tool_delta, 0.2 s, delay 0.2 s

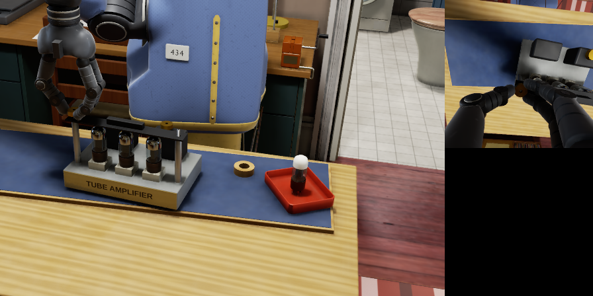R -280 535 1104, 1 100 0, 99 -1 -16, 14, tips 0 -18 176, 15 18 178, -15 18 177. Camera 725, 2 49 87, 100 -5 0

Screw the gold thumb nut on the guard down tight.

R503501500500500588486t500513495i500492497m500491497
